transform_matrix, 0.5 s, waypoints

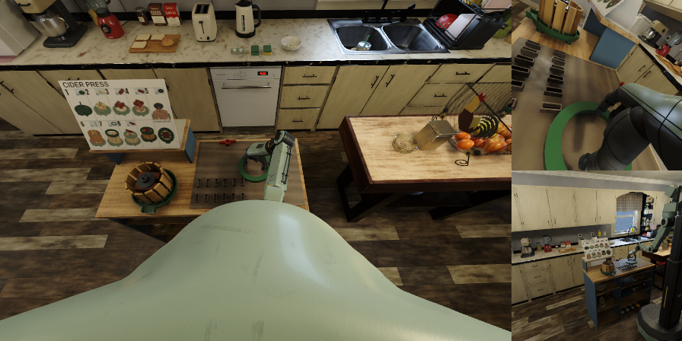R 626 19 882, -8 2 -100, 45 89 -2, 44, tips 19 12 149, 28 110 150, 7 40 99, -16 114 145. Base. Camera 97 2 1743, 50 1 -87, 3 -100 0
matrix: -0.887 0.454 -0.085 0.626 0.454 0.891 0.020 0.019 0.085 -0.020 -0.996 0.882; gripper: 0.044; thumb: 0.019 0.012 0.149; index: 0.028 0.110 0.150; middle: 0.007 0.040 0.099; ring: -0.016 0.114 0.145
base: 0.000 0.000 0.000

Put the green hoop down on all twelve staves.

matrix: -0.888 0.453 -0.082 0.625 0.454 0.891 0.017 0.019 0.081 -0.023 -0.996 0.854; middle: 0.007 0.041 0.098; ring: -0.016 0.115 0.146
